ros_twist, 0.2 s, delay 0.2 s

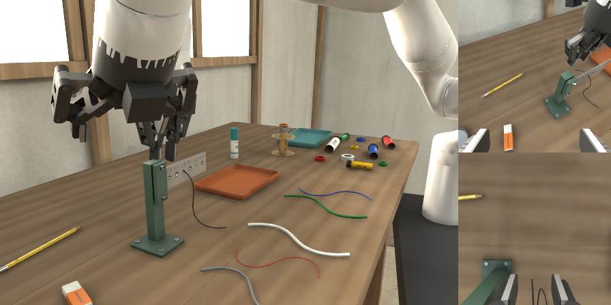R 603 35 146, 13 -2 -99, -16 -99 0, 35. L 517 259 244, 54 -45 -71, -64 -77 0, 85. Camera 244 605 329, 35 -90 -27, -93 -37 0

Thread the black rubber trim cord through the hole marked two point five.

right_twist: {linear: {x: -0.002, y: -0.002, z: 0.161}, angular: {x: 0.00, y: -0.24, z: 0.00}}
right_gripper: {position: 0.085}
left_twist: {linear: {x: 0.000, y: 0.000, z: 0.000}, angular: {x: 0.00, y: 0.00, z: 0.00}}
left_gripper: {position: 0.085}
